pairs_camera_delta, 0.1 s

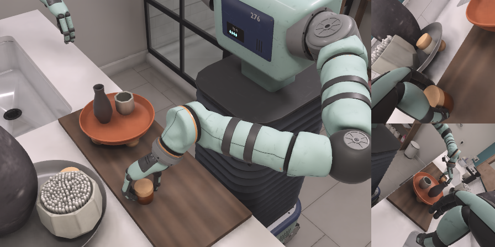R -320 -239 994, 0 74 68, 55 57 -61, 40, tips 13 13 104, 18 66 105, 3 66 105. L -91 145 807, -1 73 68, 94 -23 26, 33, tips 12 -16 105, 17 -61 106, 3 -61 106. Base. Camera 696, 0 -74 -68

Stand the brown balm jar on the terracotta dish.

R: position x=+0 y=+0 z=+0 grip=+1 thumb thumb_x=+0 thumb_y=+0 thumb_z=+0 index index_x=+0 index_y=+0 index_z=+0 middle middle_x=+0 middle_y=+0 middle_z=+0 | L: position x=+0 y=+0 z=+0 rotation rx=+0.1 ry=+0.0 rz=+0.0 grip=-17 thumb thumb_x=+2 thumb_y=-19 thumb_z=-5 index index_x=+0 index_y=+12 index_z=-4 middle middle_x=+1 middle_y=+7 middle_z=-3 | base forward=+0 left=+0 turn_left=+0.0
